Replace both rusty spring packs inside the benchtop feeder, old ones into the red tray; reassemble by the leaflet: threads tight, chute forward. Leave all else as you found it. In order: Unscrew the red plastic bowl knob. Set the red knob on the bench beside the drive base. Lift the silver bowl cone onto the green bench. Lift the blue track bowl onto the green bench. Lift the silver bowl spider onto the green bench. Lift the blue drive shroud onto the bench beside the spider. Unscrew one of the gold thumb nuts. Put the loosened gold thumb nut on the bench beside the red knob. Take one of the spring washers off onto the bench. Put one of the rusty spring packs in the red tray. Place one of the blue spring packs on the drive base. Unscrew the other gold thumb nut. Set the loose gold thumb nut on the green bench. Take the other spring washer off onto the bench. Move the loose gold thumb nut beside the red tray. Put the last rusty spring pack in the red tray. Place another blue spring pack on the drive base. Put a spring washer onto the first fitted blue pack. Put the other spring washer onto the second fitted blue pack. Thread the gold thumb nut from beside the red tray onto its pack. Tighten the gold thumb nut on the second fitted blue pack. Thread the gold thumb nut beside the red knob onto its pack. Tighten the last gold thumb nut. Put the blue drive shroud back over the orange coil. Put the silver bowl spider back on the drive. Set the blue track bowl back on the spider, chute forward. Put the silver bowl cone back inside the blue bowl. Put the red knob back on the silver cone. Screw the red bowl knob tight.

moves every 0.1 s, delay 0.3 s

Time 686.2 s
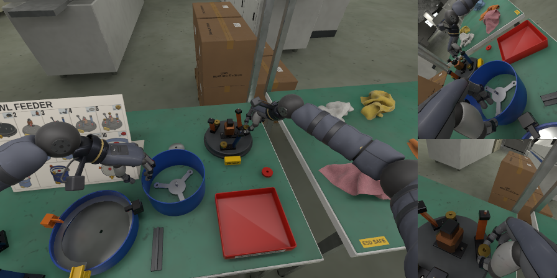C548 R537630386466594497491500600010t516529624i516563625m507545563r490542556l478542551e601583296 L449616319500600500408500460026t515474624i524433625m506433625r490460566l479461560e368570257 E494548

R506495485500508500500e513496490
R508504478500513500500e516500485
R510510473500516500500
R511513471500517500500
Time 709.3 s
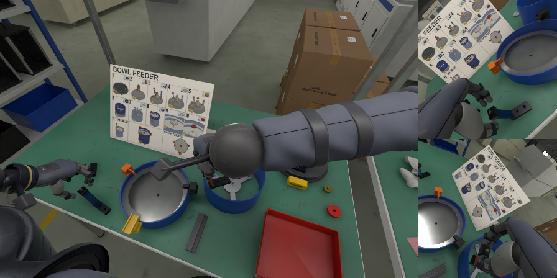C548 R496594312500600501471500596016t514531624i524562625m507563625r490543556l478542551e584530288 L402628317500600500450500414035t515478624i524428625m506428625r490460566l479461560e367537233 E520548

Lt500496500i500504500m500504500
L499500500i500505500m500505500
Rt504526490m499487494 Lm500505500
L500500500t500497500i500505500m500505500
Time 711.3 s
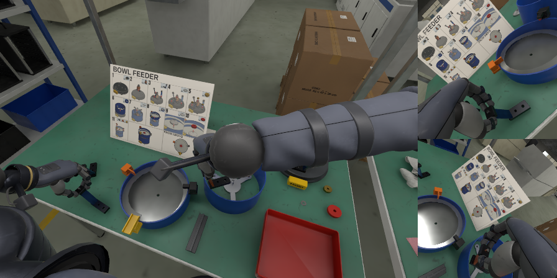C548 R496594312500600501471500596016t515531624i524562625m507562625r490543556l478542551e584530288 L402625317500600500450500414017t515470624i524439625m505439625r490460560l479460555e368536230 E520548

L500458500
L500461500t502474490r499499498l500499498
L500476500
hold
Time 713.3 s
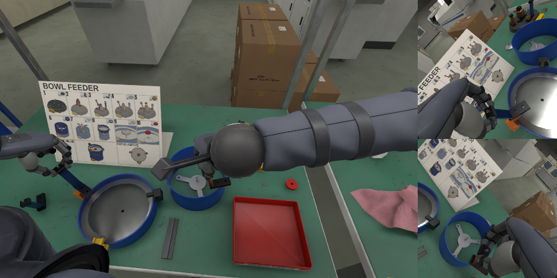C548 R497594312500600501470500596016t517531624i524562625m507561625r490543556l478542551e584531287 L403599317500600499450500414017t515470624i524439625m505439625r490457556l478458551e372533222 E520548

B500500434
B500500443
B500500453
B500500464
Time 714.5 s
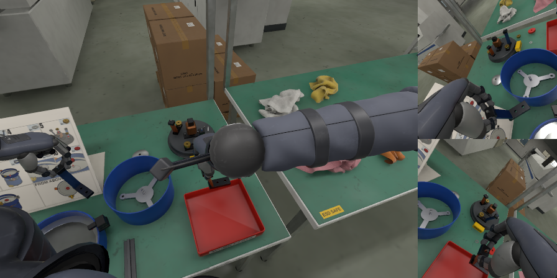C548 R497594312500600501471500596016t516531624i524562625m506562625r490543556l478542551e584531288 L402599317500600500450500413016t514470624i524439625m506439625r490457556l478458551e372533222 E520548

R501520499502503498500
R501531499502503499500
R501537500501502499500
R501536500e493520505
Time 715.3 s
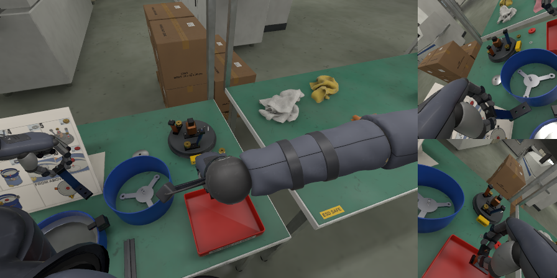C548 R497612311503600503475498597016t516531624i524562625m506562625r490543556l478542551e580541291 L402598317500600500450500413016t514470624i524439625m506439625r490457556l478458551e372533221 E520548

hold
Rt500526490i498487496
hold
hold
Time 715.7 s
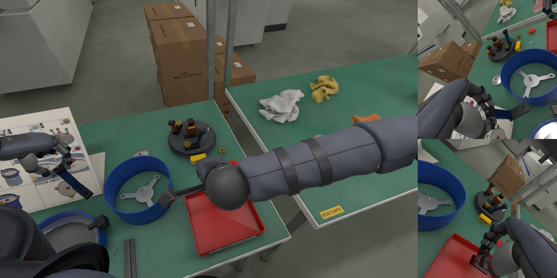C548 R497614311502600503475497597016t516531624i524562625m506562625r490543556l478542551e580542291 L402599317500600500450500414016t514470624i524439625m506439625r490457556l478458551e372533222 E520548

R501499500
hold
hold
hold
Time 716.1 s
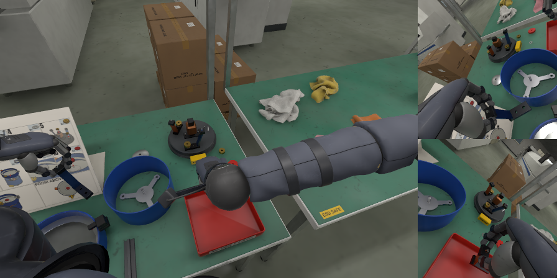C548 R497614312502600503475497597016t514531624i524562625m506562625r490543556l478542551e580542291 L402599317500600500450500413016t514470624i524439625m506439625r490457556l478458551e372533222 E520548

R500510500499500499500
R501522500
R501527500
R500525500t503525490m499486493
R500519499
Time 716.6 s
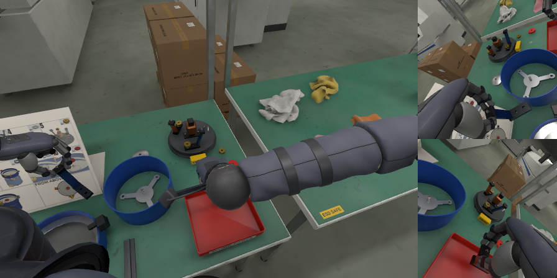C548 R497617312503600502475499597016t514531624i524562625m506562625r490543556l478542551e579545291 L402599317500600500450500413016t514470624i524439625m506439625r490457556l478458551e372533222 E520548

R500512499t503519493i499490496m499489495
R500505499t501507498i500497499m500497499e499502500
Rt500499500i500501500m500501500e499497501 Le500500500
Rt499499500i500503500m500503500
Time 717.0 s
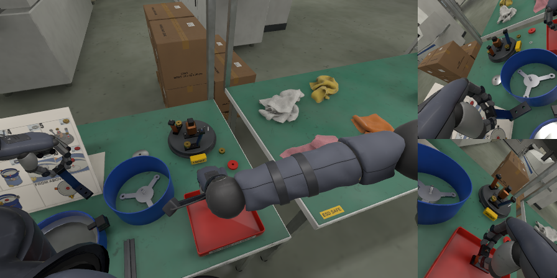C548 R497627311503600502475499597016t514531624i524561625m506562625r490543556l478542551e579552291 L402599316500600500450500413016t514470624i524439625m506439625r490457556l478458551e372533222 E520548

R501500500t500498500i500504500m500504500
Rt500497500i500504500m500504500
R501499500t500492500i500508500m500507500r500498503l500499504
R500493500t501494500r500497504l500499503
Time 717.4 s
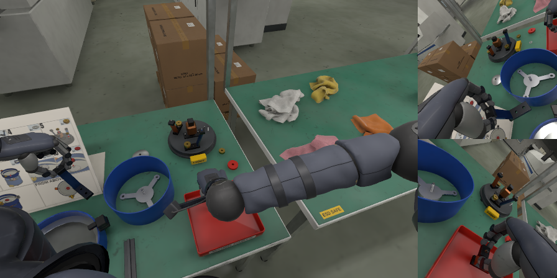C548 R497627311503600502475499597021t514528624i524564625m506565625r490543556l478542551e578551292 L402599317500600500450500413016t514470624i524439625m506439625r490457556l478458551e372533222 E520548

R500486500r500498506l501498506 Lt505474490m500512495
R500478500l501499503
R500475500l500500503
R500483500r500500502l500500502
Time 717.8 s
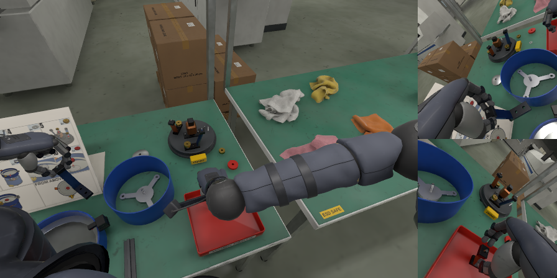C548 R497625312503600502475499597035t514522624i524571625m506571625r490541559l478541554e579549291 L402599316500600500450500413016t514470624i524439625m506439625r490457556l478458551e372533222 E520548

Rr500500502
Rr500500502
Rr500500502l501500501
Rr500500502
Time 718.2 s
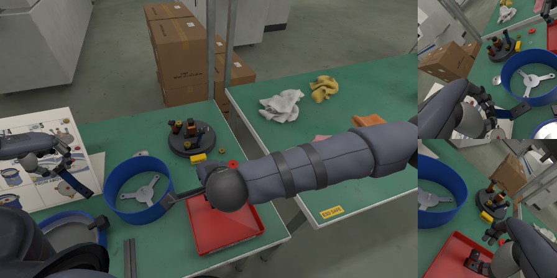C548 R497618312503600502475499597036t515521624i524572625m506572625r490540563l478540558e580545291 L402599317500600500450500413017t516470624i524439625m507439625r490457556l478458551e372533222 E520548

hold
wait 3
R500500499 L511490510500501500500
L523480522500502500500
L534478534499503500500
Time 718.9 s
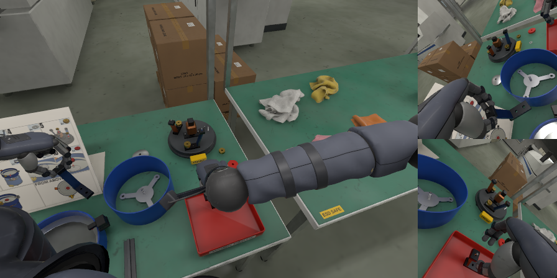C548 R497618312503600502475499597036t515521624i524572625m506572625r490540566l479540559e580545291 L402599317500600500450500413017t516470624i524439625m507439625r490457556l478458551e372533222 E520548

L542479543499503500500
L547481547500504500500e489511571
L548483548500504499500
R500500500 L548485548500504499500
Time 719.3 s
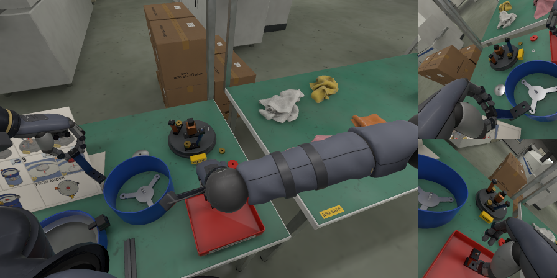C548 R497618311503600502475498597036t515521624i524572625m506572625r490540566l479540559e580545291 L416590330500600499446499416017t516470624i524439625m507439625r490457556l478458551e367531241 E520548

L548487548500504500500
L549489548501504500500
L549492549501504499500
L549495549501504499500
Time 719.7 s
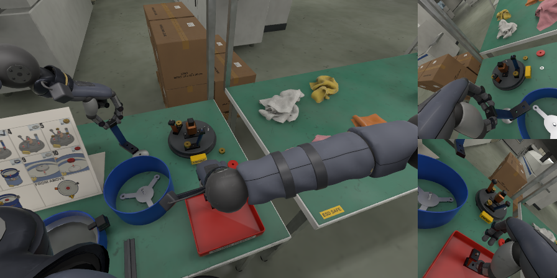C548 R497618312503600502475498597036t515521624i524572625m506572625r490540566l479540559e580545291 L436584351500600498441498419017t516470624i524439625m507439625r490457556l478458551e368542274 E520548

L550499548500504500500e544524563
L550504548500504500500e548516556
L549508548501504500500
L547516547501504500500
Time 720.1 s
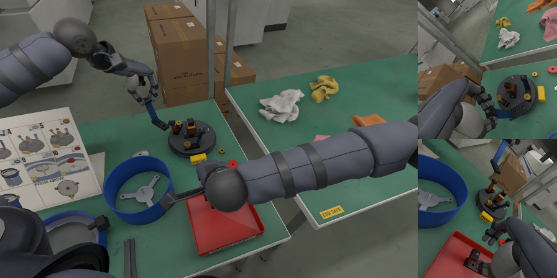C548 R497618311503600502475499597036t515521624i524572625m506572625r490540566l479540559e580545291 L458582372501600497437499422017t516470624i524439625m507439625r490457556l478458551e384555304 E520548

L545525544501504500500
L538537538502503500500
L530547531502503500500
L518549520
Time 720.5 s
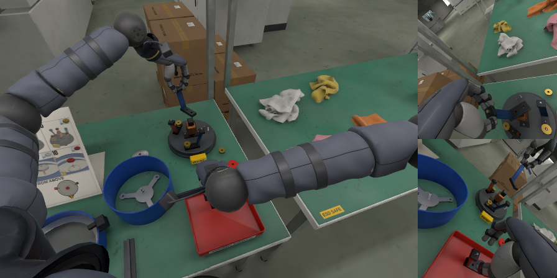C548 R497618311503600502475499597036t515521624i524572625m506572625r490540566l479540559e580545291 L478589392501600496432498426017t516470624i524439625m507439625r490457556l478458551e406561322 E520548

L508544510t502474490
L501526504
hold
L500499500
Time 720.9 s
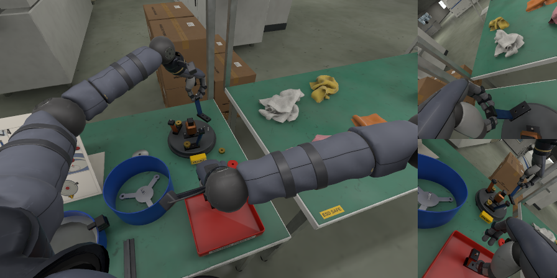C548 R497618311503600502475499597036t515521624i524572625m506572625r490540566l479540559e579545291 L487608401501600497431498428017t516470624i524439625m507439625r490457556l478458551e418568326 E520548

hold
L500500499
hold
L499501499
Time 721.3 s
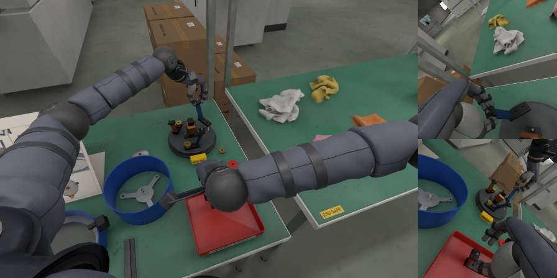C548 R497618312503600502475499597036t515521624i524572625m506572625r490540566l479540559e580545291 L488611402501600498431499428017t515470624i524439625m507439625r490457556l478458551e418569326 E520548

L500503499
L501504499500501500500
L501505499
L501505499
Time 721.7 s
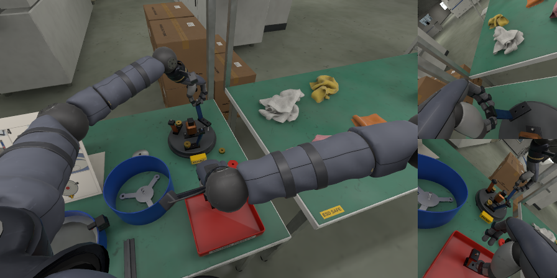C548 R497618312503600502475499597036t515521624i524572625m506572625r490540566l479540559e580545291 L487611401501600498431499428017t515470624i524439625m507439625r490457556l478458551e418570326 E520548

L500505500
L500504500
L500504500
L500505499
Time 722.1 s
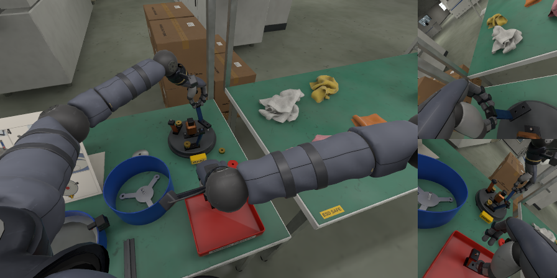C548 R497618312503600502475499597036t515521624i524572625m506572625r490540566l479540559e580545291 L488614401501600498430499429017t515470624i524439625m507439625r490457556l478458551e418571326 E520548

L500506499
L500506500
L500507500
L501507499e500499500
